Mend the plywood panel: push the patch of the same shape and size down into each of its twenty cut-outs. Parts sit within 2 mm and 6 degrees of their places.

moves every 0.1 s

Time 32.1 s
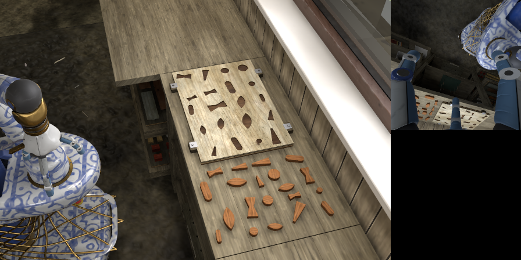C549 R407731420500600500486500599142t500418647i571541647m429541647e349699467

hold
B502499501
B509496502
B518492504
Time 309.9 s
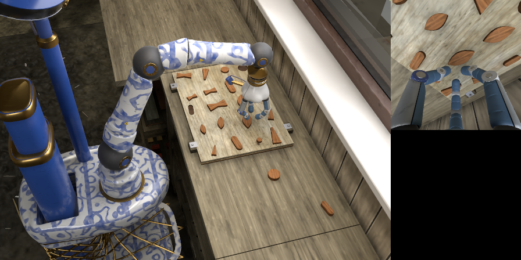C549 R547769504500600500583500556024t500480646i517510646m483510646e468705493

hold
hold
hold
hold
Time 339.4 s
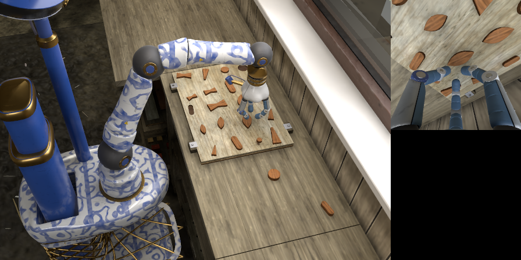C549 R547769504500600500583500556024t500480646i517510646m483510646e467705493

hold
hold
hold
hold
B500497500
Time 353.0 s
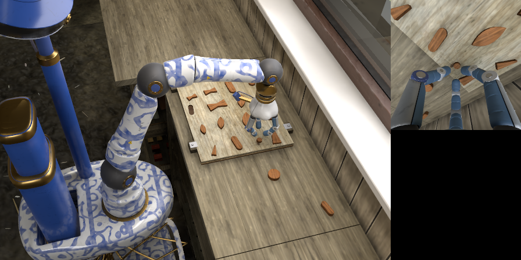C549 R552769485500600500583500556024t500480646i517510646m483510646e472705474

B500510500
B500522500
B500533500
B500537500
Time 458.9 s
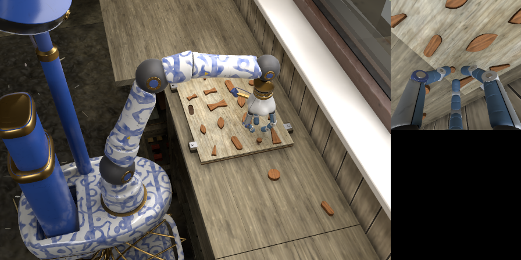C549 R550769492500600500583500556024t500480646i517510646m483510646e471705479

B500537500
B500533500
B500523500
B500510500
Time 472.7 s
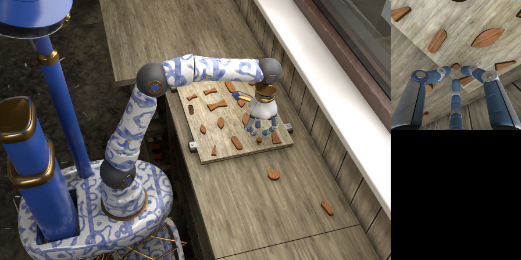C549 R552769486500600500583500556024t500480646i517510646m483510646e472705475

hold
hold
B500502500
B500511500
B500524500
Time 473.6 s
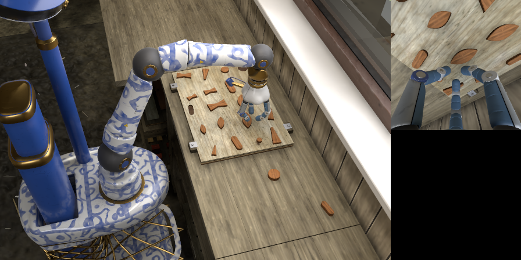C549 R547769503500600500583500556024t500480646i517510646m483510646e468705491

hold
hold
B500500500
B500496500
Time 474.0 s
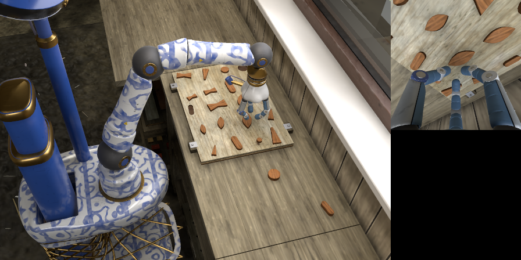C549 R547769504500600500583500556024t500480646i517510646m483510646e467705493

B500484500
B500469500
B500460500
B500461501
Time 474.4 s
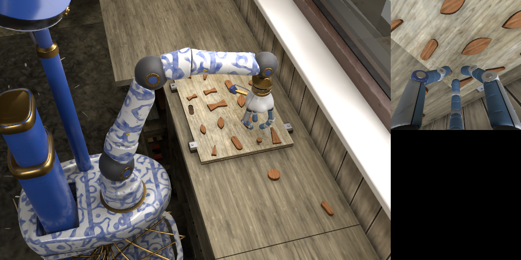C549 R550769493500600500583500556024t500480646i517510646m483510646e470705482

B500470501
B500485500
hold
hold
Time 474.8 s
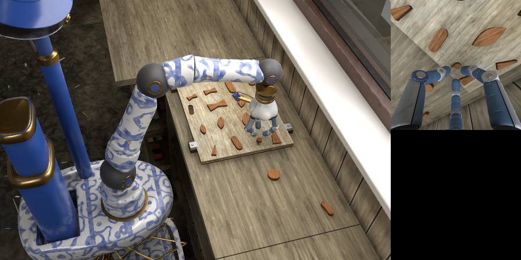C549 R552769485500600500583500556024t500480646i517510646m483510646e472705474

hold
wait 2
R500499500
R500494500e500495500
R500487500e500487500
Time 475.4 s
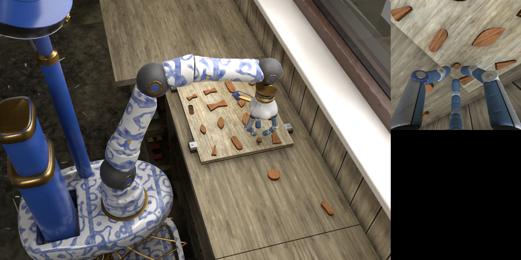C549 R552769485500600500583500556024t500480646i517510646m483510646e472704474

R500481500e500481500
R500476500e500479500
R500475500e500479500
R500476500e500479500
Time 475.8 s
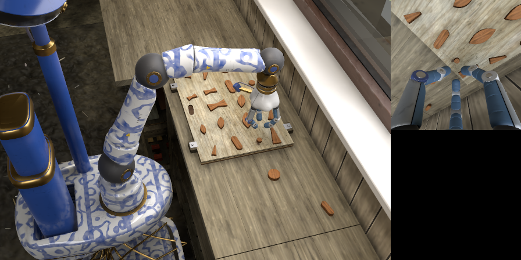C549 R552758485500600500583500556024t500480646i517510646m483510646e472695474

R500478500e500479500
R500480500e500479500
R500479500e500479500
R500479499e500479500
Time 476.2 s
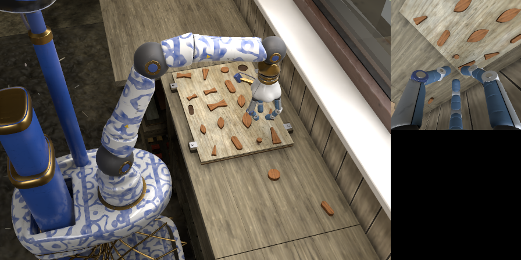C549 R552750486500600500583500556024t500480646i517510646m483510646e472686474

R500480499e500479500
R500480500e500479500
R500479500e500479500
R500482500e500479500
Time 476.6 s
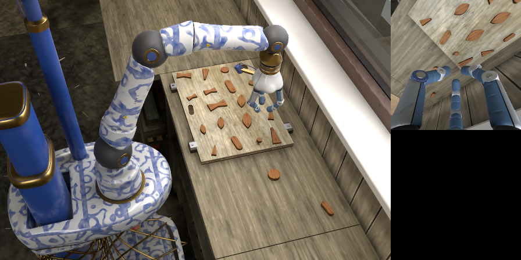C549 R552740485500600500583500556024t500480646i517510646m483510646e472677474

R500488500e500482500
R500495500e500491500
hold
hold
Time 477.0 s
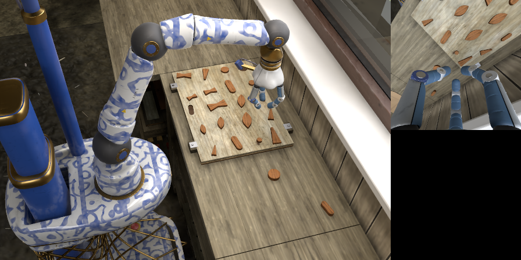C549 R552737485500600500583500556024t500480646i517510646m483510646e472672474

hold
R500499500
R501500499t500497500i503502500m497502500
R505503493500503500500t500496500
R510507486500506500500
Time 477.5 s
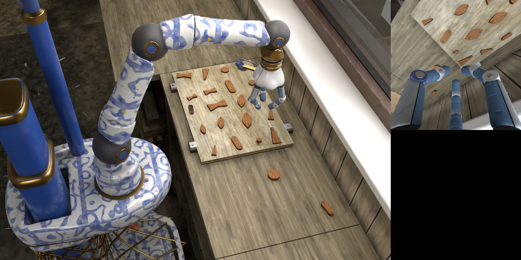C549 R552737485500600500583500556027t500478646i518511646m482511646e473673474

R516511478501508499500i502501500
R521514471501508499500m499500500
R524517467501508499500
R526518466500508499500
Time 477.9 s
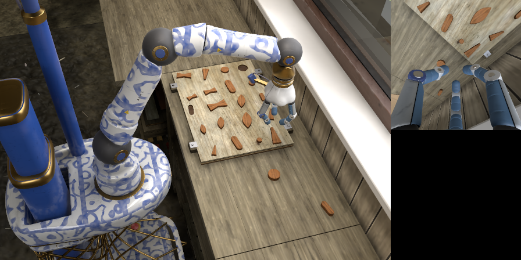C549 R561743473501600501590499544032t500476646i521512646m480512646e480676473

R526518465500507499500
R526518464500507499500
R525518464500508499500
R525518465500508499500
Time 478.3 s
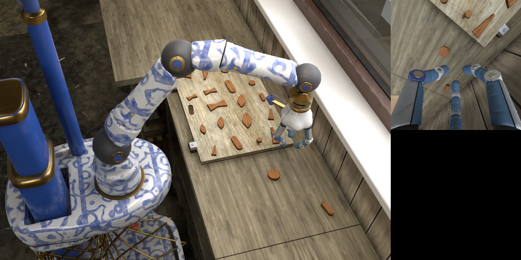C549 R572751457501600502594498534032t500476646i521512646m480512646e492683469

R525519465500508499500
R525519465501508498500e526522487
R525519465501507498500
R524519465500507499500
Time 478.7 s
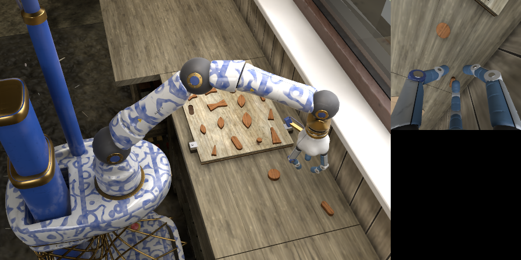C549 R583759442503600502597497522032t500476646i521512646m480512646e504693463

R524519465500508499500
R524520466500508498500
R524522467500507498500
R523524470500507499500
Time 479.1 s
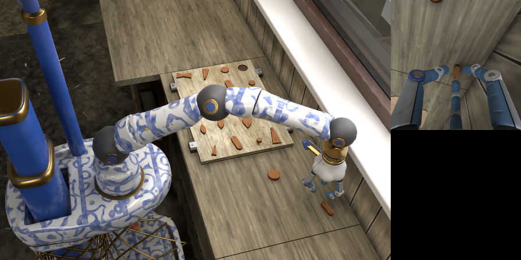C549 R594768427504600502599496511032t500476646i521512646m480512646e515707451

R518522477501508499500
R512519484500508498500
R507513491500506498500
R504509497500505499500
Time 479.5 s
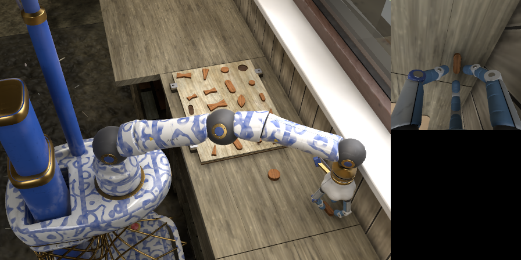C549 R600777419505600502600495500032t500476646i521512646m480512646e519719443

hold
hold
hold
hold
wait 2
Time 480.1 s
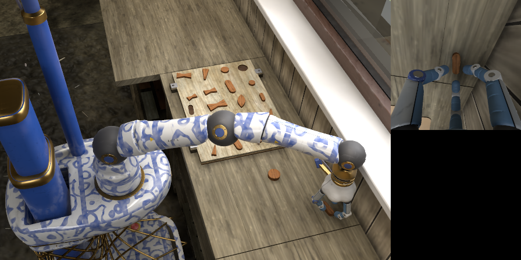C549 R600778419506600501600494498032t500476646i521512646m480512646e519719443

hold
R500507500500501500500
R501513500500502500500
R501512501
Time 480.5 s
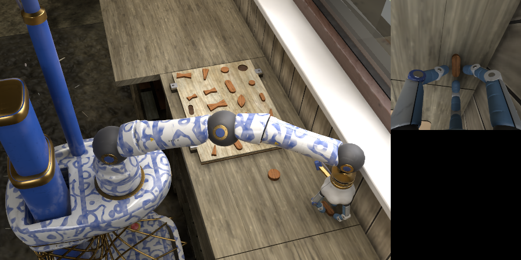C549 R600781419506600501600494496032t500476646i521512646m480512646e520720443

R500507501
hold
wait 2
Rt500509500i493495500m504498500
hold
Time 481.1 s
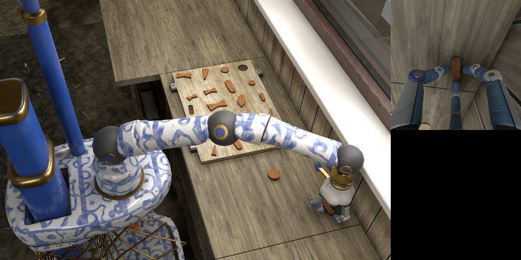C549 R600782419506600501600494496032t500476646i521512646m480512646e520720444

hold
Ri496498500
Rt500503500i494497499
Rt500504500i492496498m502499500
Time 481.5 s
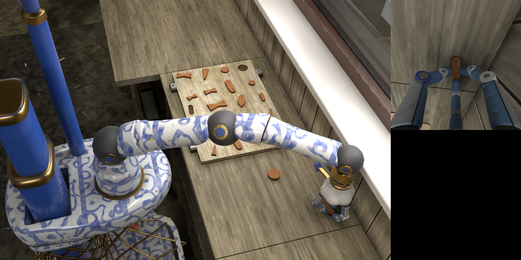C549 R600782419506600501600494496020t500483647i515509648m483510647e520720444

Rt500505499i491495497m503498500
Rt500506498i491493495
Rt500506497i491492494m504497499
Rt500507496i491491493m505497497
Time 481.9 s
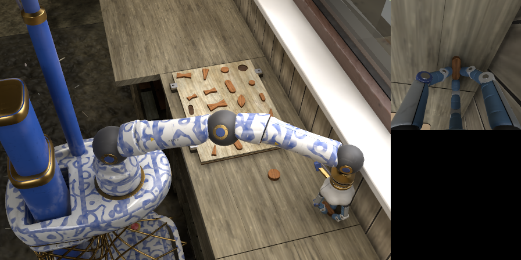C549 R600782419506600501600494496019t500484648i513509648m483510648e520720444

hold
hold
R500491500
R498482501
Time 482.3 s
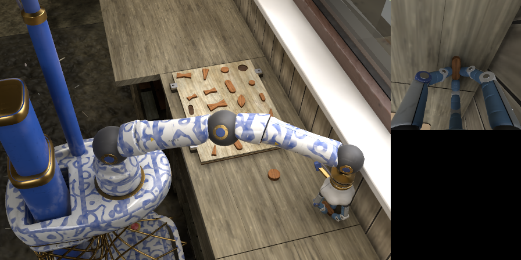C549 R600781419506600501600494496018t500484647i514509647m483509647e520720444

R490478509500501500500
R481479520500503500500
R470484529500503500500e476453542
R463491535499503500500
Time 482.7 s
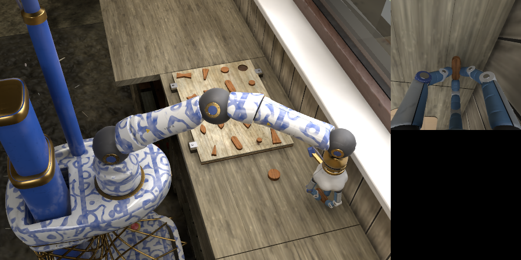C549 R593773427507600502600494493018t500484647i514509646m483509647e513705455

R460495538499503500500
R459498538500503501500
R459499538500504501500
R459499538500504501500
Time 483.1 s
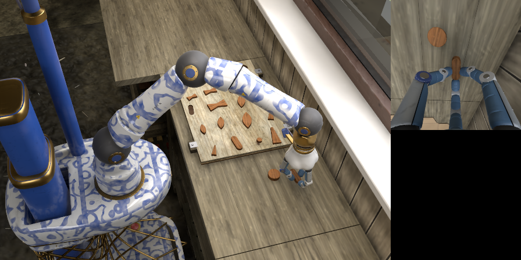C549 R577772442507600501599493489018t500484647i514509646m483509647e497688470

R460499538500503501500
R460499538499503501500
R460499539499503501500
R460499538500503501500
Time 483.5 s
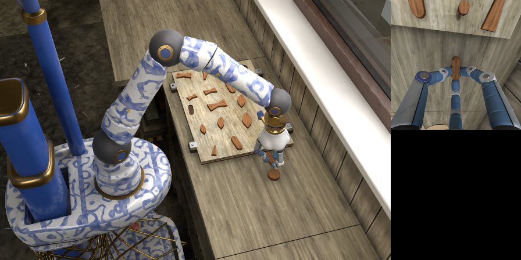C549 R557772461507600500598493484018t500484647i514509646m483509647e481677476

R460499537500503501500e465485508
R460499538500503501500
R460499539500503501500
R460499538500503501500
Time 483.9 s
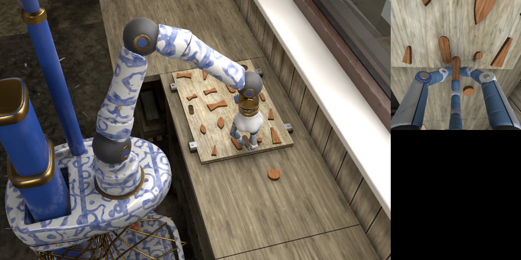C549 R542772475507600500598493480018t500484647i514509646m483509647e465671478

R460499538500503501500
R460499538500503501500
R460499538500503501500
R460499538501503501500
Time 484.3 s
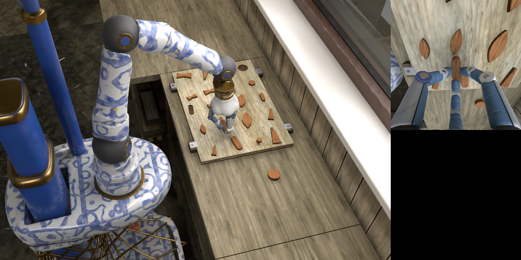C549 R525772492507600499597493476018t500484647i514509646m483509647e453667474

R460500538501503501500
R460501537500503500500
R462502535500503500500
R466503532501503501500
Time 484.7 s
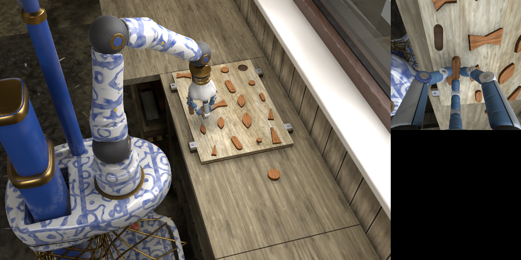C549 R505773510507600499595493471018t500484647i514509646m483509647e447665471

R474506525501504501500
R482509518500503501500
R490509509500503501500
R495507504501503500500
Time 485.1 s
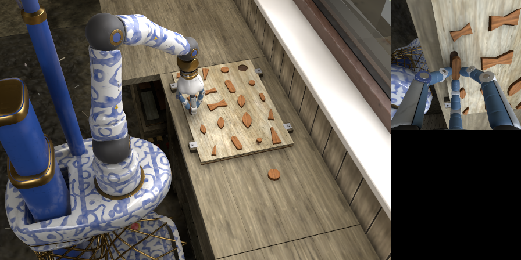C549 R497776519506600499594494466018t500484647i514509646m483509647e444666475

hold
hold
R500500500
R500500500
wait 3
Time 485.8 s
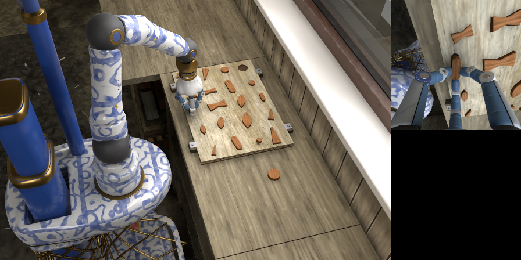C549 R497777519507600500593494465018t500484647i514509646m483509647e444666476

R500503501500500502500e498503507
R499506501500500503500
R499506501
R500505500
